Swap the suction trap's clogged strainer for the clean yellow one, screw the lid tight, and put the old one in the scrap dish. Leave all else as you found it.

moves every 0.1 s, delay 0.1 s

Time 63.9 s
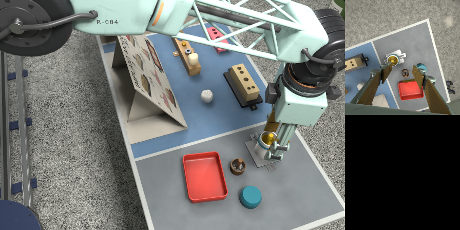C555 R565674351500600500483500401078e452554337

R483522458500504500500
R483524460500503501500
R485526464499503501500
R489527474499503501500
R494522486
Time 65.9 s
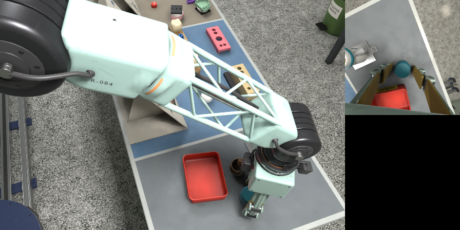C555 R555704326500600500476500403078e455557323

R500500500500500500460
R500500500500500500460
R500501500500500500460
R500500500500500500460
R500500500500500500490
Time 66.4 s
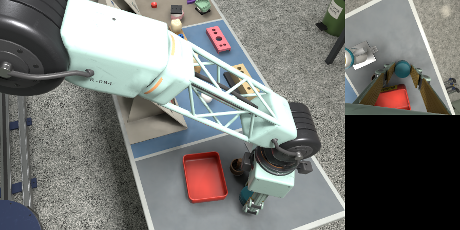C555 R555704326500600500476500403058e455557323

R500500500500500500490
R499500500500500500490
R500500500
hold
hold
hold
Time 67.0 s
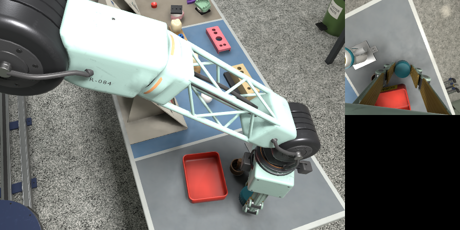C555 R555704326500600500476500403058e455557323

hold
R500491501
R501480503500499500500
R504465509500497500500
R508458517500496500500
R512458528500495501500
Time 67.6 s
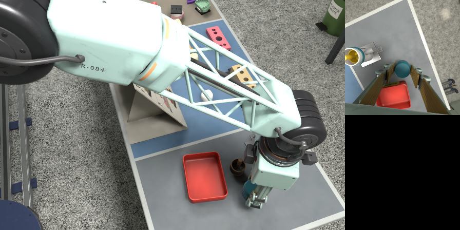C555 R556694329501600500478500402058e453552324

R515464537500494501500
R518470542500493501500
R519472544500493500500
R520475545500493500500
R519481544500493500500
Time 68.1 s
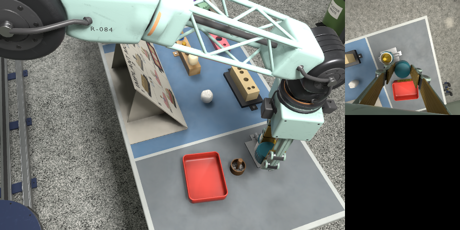C555 R565675351500600499491499400058e453556337

R516498538501493500500
R512516529501495499500
R508527517501497499500
R504523507501498499500
R502513501
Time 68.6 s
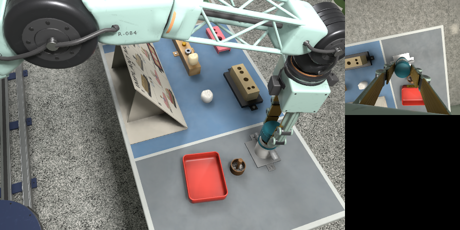C555 R570679364499600499498499400058e456568345

hold
hold
R500504499
R500507500
R500508500
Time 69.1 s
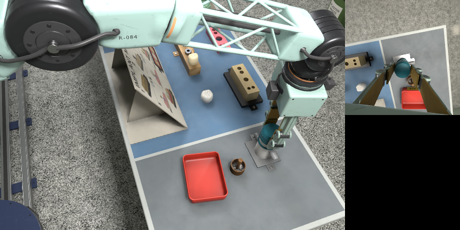C555 R570682364500600500499500400058e457569345

R500505500500501500500
R500503500500508500500
R499503500500517500500
R499503500500528500500
R499503500500537501500
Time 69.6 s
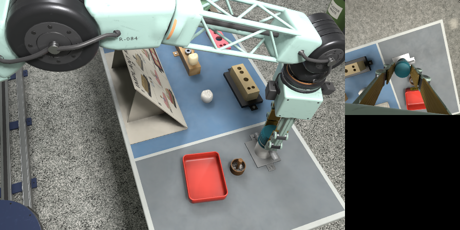C555 R570684364501600500476500403058e457569345

R499503500500541501500
R499503500500542500500
R499503500500542500500
R499503500500543500500
R499503500501543500500
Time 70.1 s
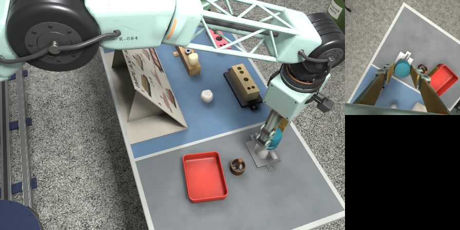C555 R570684364500600500421500439058e457570345

R499503500501542500500
R499502500501542500500
R500502500500542500500
R500502500500542500500
R500502500500542500500
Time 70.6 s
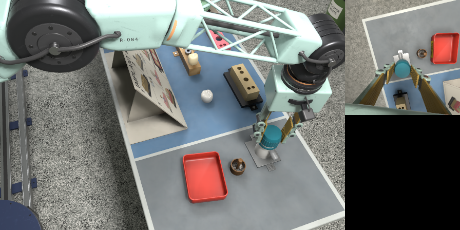C555 R570684364500600500401500511058e457570345

R500502500500543500500
R500502501500542500500
R500502500500542500500
R500502500500542500500
R500502500500542500500
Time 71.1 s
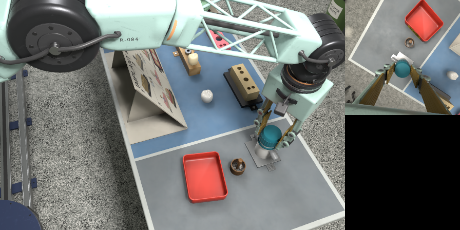C555 R570684364500600500442500582058e457570345

R500502500500542500500
R500502500500542500500
R500502500500542500500
R500502500500542500500
R500501500500542500500
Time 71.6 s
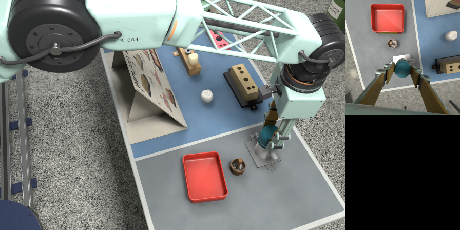C555 R570684364500600500515500599058e457570345

R500501500500542500500
R500501500500542500500
R500501500500542500500
R500501500500542500500
R500501500500541500500
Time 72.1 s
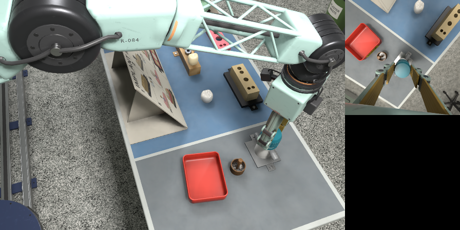C555 R570684364500600500575500566058e457571345

R500501500500541500500
R500501500500542500500
R500501500500542500500
R500501500500542500500
R500501500500541500500
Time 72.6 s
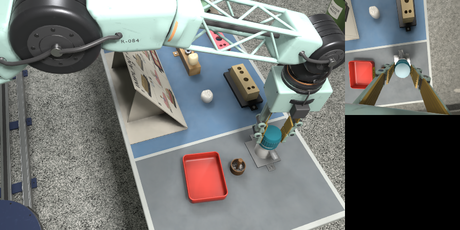C555 R570684364500600500599500488058e457571345

R499501500500541500500
R499501500500542500500
R499501500500542500500
R499500500500542500500
R499500500500541500500
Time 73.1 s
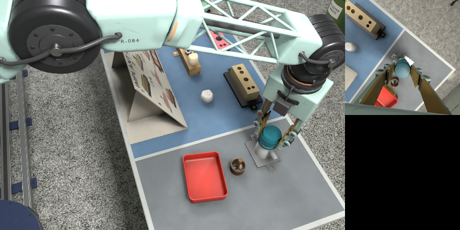C555 R570684364500600500569500428058e457571345

R499500500500536500510
R499500500500521500509
hold
hold
hold
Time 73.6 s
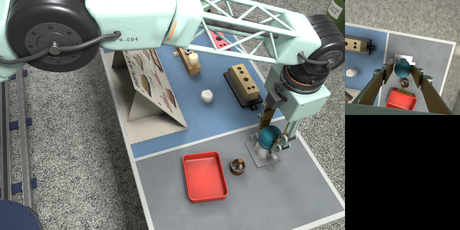C555 R570684364500600500534500406067e457570345

R500500500500500500500
hold
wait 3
R500500500500483500500
R500500500500466500500
R500500500500458500500
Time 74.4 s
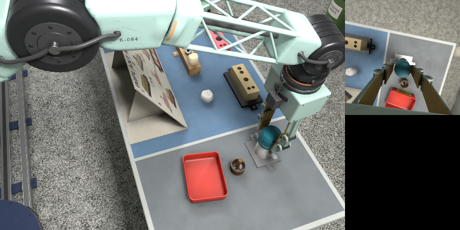C555 R570684364500600500542500409067e457570345

R500500500500458500500
R500500500500458500500
R500500500500458500500
R500500500500458500500
R500500500500458500500
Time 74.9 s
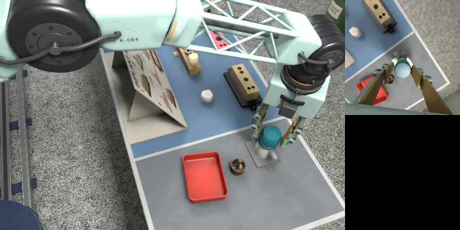C555 R570684364500600500596500471067e457570345

R500500500500458500500
R500500500500458500500
R500500500500458500500
R500500500500459500500
R500500500500458500500
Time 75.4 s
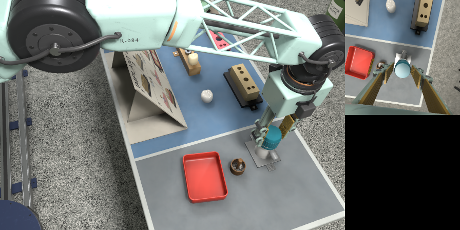C555 R570684364500600500589500546067e457570345

R500500500500458500500
R500500500500458500500
R500500500500458500500
R500500500500458500500
R500500500500459499500
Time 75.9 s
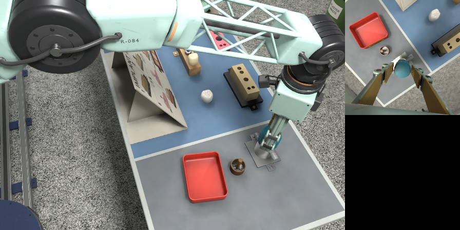C555 R570684364500600500538500592067e457571345

R500500500500459499500
R500499499500458500500
R501500500499458500500
R500501500500458500500
R500500500500458500500
